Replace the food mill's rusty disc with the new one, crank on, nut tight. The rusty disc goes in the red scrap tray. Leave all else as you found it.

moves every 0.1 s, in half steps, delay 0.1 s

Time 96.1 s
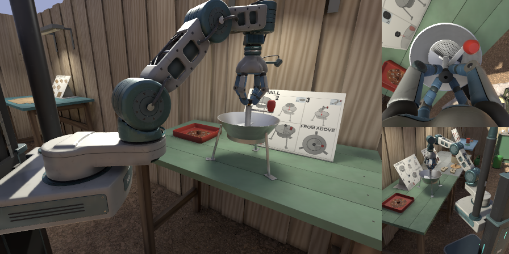C516 R555528437500600500425500434026t500478656i523500657m500523657r478500657e511472390

R500504500500608500500
R498502500500612500500
R498502500500610500500
R498502500500610500500
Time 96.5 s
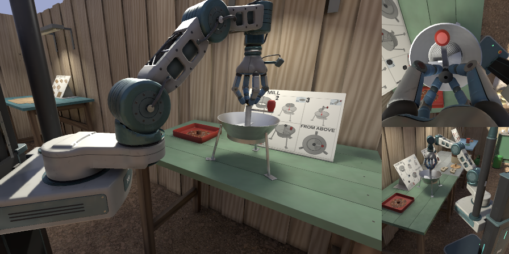C516 R555528437500600500400500495026t500478657i523500657m500523657r478500657e509472388

R498502500500612500500
R498502500500612500500
R498502500500610500500
R498502502500610500500
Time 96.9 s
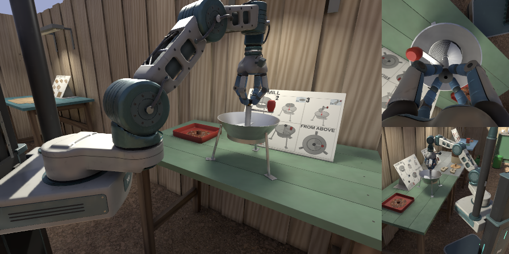C516 R555528437500600500436500577026t500478656i523500657m500523657r478500657e507472386

R498502502500612500500
R498502502500612500500
R500502502498610502500e493506507
R500502502498610502500
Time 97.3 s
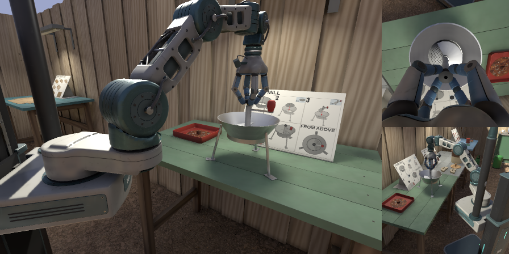C516 R555528436500600501512499599026t500478656i523500657m500523657r478500657e504471385

R500502502500610500500
R500502502500612500500e489480509
R500502502500612500500
R500502502500612500500e494484503
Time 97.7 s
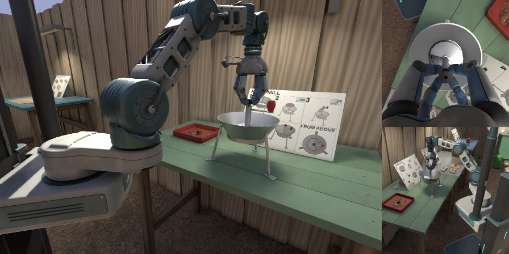C516 R555528436500600500581500559026t500478657i523500657m500523657r478500657e503470387

R500502502500610500500
R502502502500610500500e497492504
R502502502500610500500
R502502502500610500500e502506498
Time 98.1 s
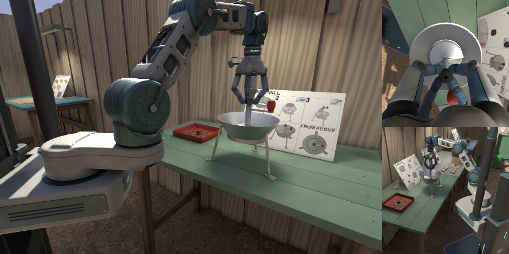C516 R555528437500600500598500481026t500478657i523500657m500523657r478500657e502468388

R502502500500610500500
R502502500500610500500
R502502500502612500500e505500493
R502502500502612500500e503498492
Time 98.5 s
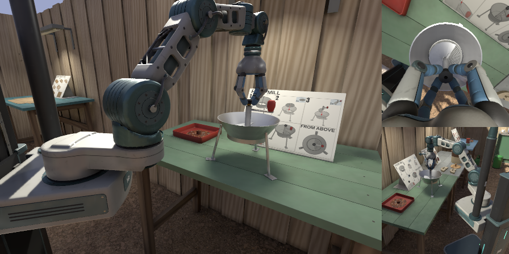C516 R555528437500600499553500415026t500478656i523500657m500523657r478500657e502469388

R502502498500610500500
R502502498500610500500
R502502500500610500500t500521489m499464477
R500500498500610500500e501536520
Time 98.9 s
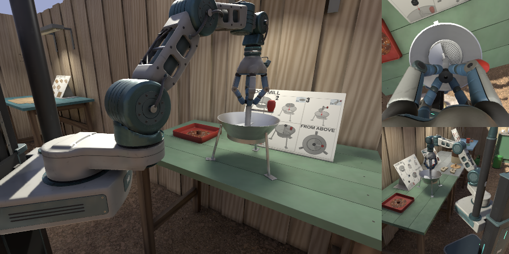C516 R555528437500600500475500403026t500478656i523500657m500523657r478500657e502468388

R500500498500612500500e499536538
R500502498502620498500e495516552
R500502498500616498500e498500564
R500500498498608500500
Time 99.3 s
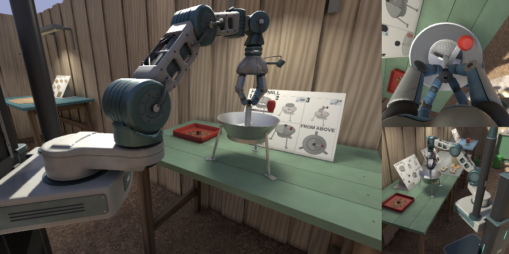C516 R555528437500600501412500453026t500478657i523500657m500523657r478500657e502473395

R498500500498574500500
hold
R498500500498504500500
hold
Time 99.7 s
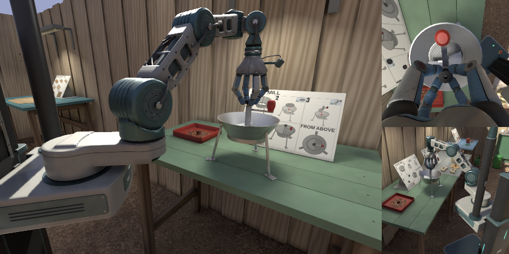C516 R555528437500600501400500494026t500478657i523500657m500523657r478500657e502473402

hold
R498500500500496500500t500519491i470500482m499469481r530500481
R498502500500492500500t500508497i487500494m500486494r514500494
R498502500500480500500t500499500i501500500m500501500r499500500
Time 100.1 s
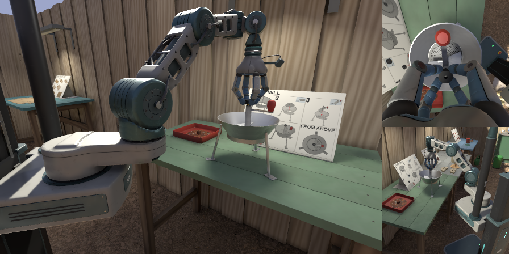C516 R555528437500600500400500493026t500478657i523500657m500523657r478500657e502472402

R498502500500464500500t500497500i503500500m500503500r497500500
R500502500500434500500t500496500i504500500m500505500r496500500
R500502500500406500500t500495500i505500500m500505500r494500500
R500498500500394500500t500495500i505500500
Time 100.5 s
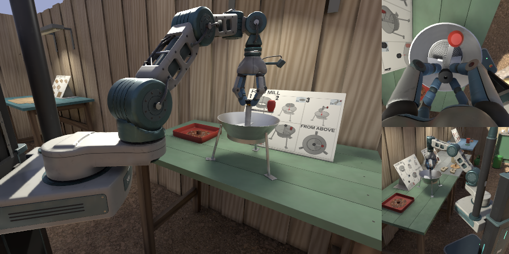C516 R555529437500600500409500458034t500474657i527500657m500527657r474500658e502472400

R500498500500392500500t500497500i502500500r497500500
R500498500502392500500
R500498498502392500500
R500498498502394500500
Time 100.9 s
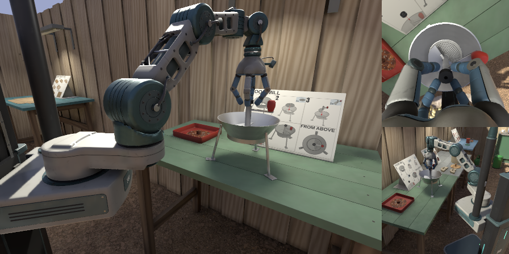C516 R555529437500600499468500405041t500470657i530500657m500530658r470500658e502472395

R500498500502394500500
R502498500500394500500
R502498500500394500500
R502498502500394502500
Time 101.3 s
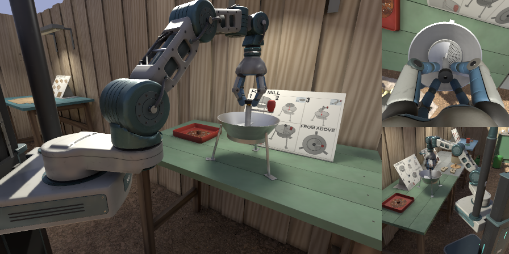C516 R555529437501600499546499411041t500470657i530500657m500530658r470500658e502471390

R502498500502394502500e508494485
R502496500502394500500e506490489
R500496500502394500500
R500500500500392500500e503502496
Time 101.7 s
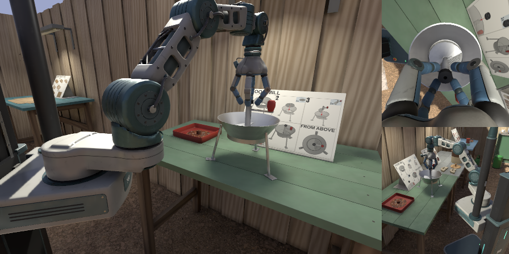C516 R555529437500600500592500461041t500470657i530500657m500530658r470500658e502469388

R500502498500392500500
R500500500500394500500e515520490
R500498500500394500500
R503502496500394500500
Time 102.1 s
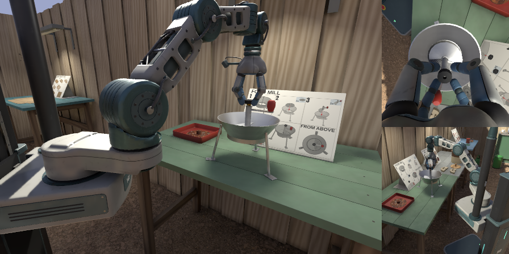C516 R555528437500600500588500548041t500470657i530500657m500530658r470500658e504471386

R498502502500394500500
R498502500500394500500
R500502498500394502500
R500502500500394502500
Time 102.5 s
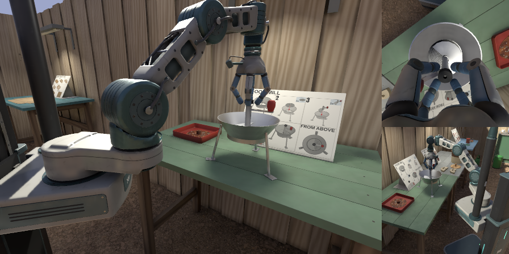C516 R555528437501600500526500596041t500470657i530500657m500530658r470500658e507473386

R500500502500392500500
R500500500500392500500
R500500498500394500500
R500500500500394500500
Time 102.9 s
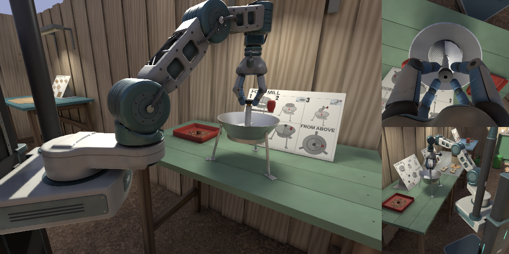C516 R555528437500600500449500586041t500470657i530500657m500530658r470500658e510472387

R500500500498394500500
R500500500498394500500
R500500500500394500500
R500500500500394500500
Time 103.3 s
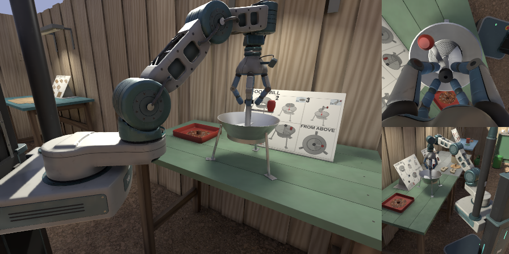C516 R555528437500600500403500523041t500470657i530500657m500530658r470500658e511472390

R500500500500392500500
R500500500500392500500e499500504
R498500500500394500500
R500500498500394500500e501500496
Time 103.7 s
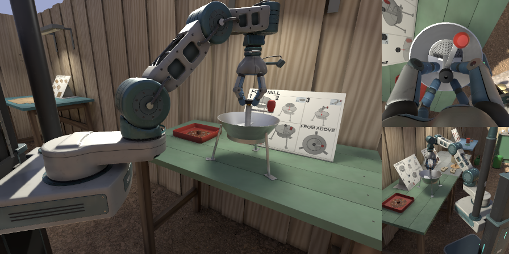C516 R555529437500600500416500446041t500470657i530500657m500530658r470500658e512472393

R500500502500400500500
R500500500500436500500
hold
hold
